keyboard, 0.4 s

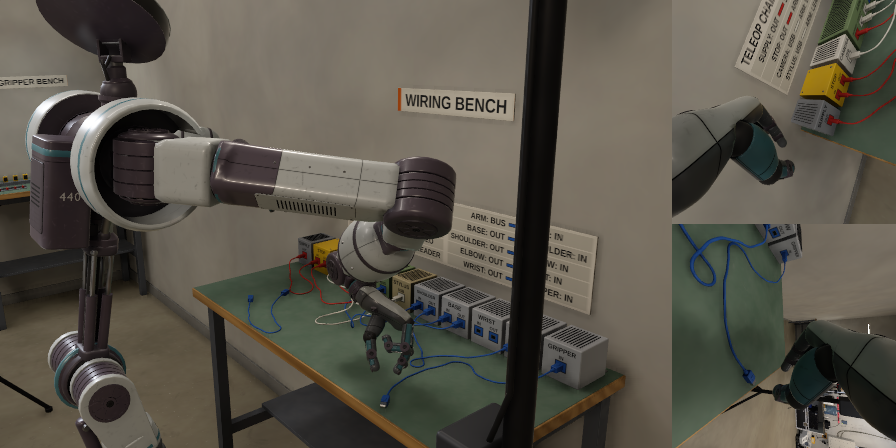R 98 650 1199, -17 71 -69, 96 -3 -27, 14, tips 22 34 153, 23 82 155, 9 54 93. L -217 537 2162, -2 92 38, -100 0 -5, 14, tips 21 -34 153, 23 -83 155, 9 -54 93. Base. Camera 739, 0 27 96, 100 2 0

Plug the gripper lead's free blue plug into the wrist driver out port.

R> a2 f35 s1 e2
